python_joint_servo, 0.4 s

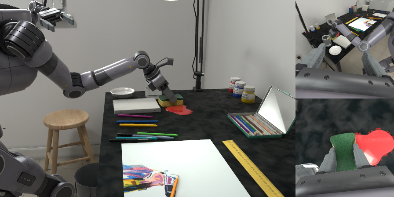R joints 43 -15 44 92 -36 -75 171, 552 -455 780, 48 -38 -79, -62 -79 1, 43. L joints 53 25 -20 112 -80 81 -36, 399 50 1062, -1 -94 -33, -97 9 -23, 94. Torso joints 269. Camera -412 -1098 1158, 74 59 -32, 62 -78 0
right.servo_j([0.756, -0.270, 0.770, 1.608, -0.636, -1.316, 2.980])
right.gripper.move(0.043)
left.servo_j([0.926, 0.431, -0.351, 1.957, -1.391, 1.422, -0.622])
left.gripper.move(0.094)
torso.move(0.269)

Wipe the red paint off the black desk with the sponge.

right.servo_j([0.721, -0.249, 0.716, 1.614, -0.750, -1.321, 2.946])
right.gripper.move(0.041)
left.servo_j([0.927, 0.431, -0.352, 1.957, -1.392, 1.422, -0.621])
